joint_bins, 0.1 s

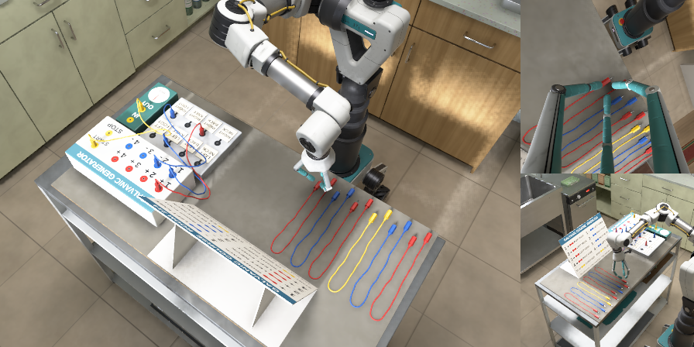R joints 113 1 -98 95 121 -83 -36, 441 165 65, -25 -3 -97, -56 82 11, 23, tips 0 -18 200, 15 9 200, -16 9 200. Torso joints 274. Base. Camera 1078 501 1157, -41 -36 -84, -67 74 1

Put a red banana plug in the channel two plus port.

127 128 128 128 127 128 128 33 128 128 128 128 128 128 128 128 128 128 128 128 128
